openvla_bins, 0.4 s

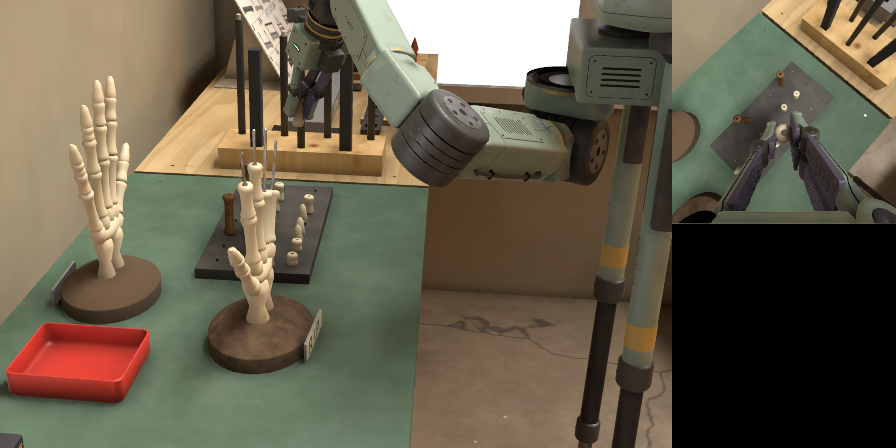R -62 -195 1595, -29 70 66, 80 -20 57, 15. Base. Camera 1491, 1 -92 -40

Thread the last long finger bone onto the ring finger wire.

117 122 56 121 155 139 21 128 128 128
